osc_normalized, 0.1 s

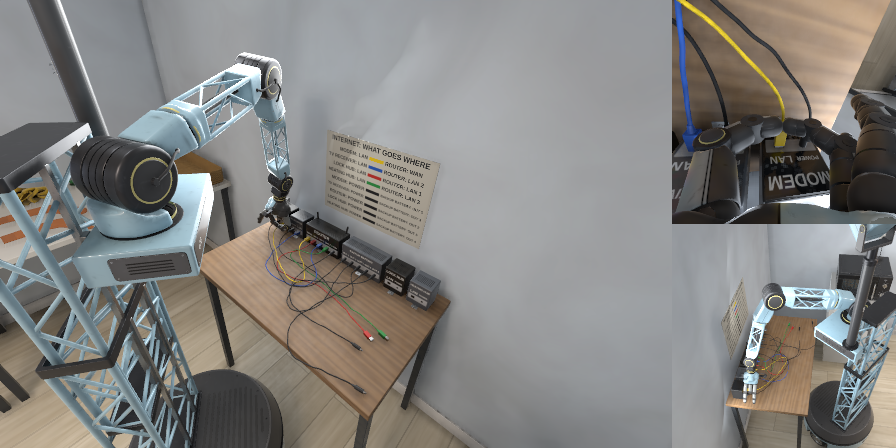R 372 618 36, -8 18 -98, -66 73 19, 0, tips 0 -14 158, 30 96 176, 0 8 160, -30 96 176. Base. Camera 322 -640 881, 22 81 -55, 97 -23 5

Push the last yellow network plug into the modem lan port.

[0.005, 0.010, 0.005, 0.000, 0.000, 0.000, 1.00, 0.000, 0.000, 0.000, 0.000, 0.000, 0.000, 0.000, 0.000, 0.000, 0.000, 0.000, 0.000, 0.000, 0.000, 0.000]
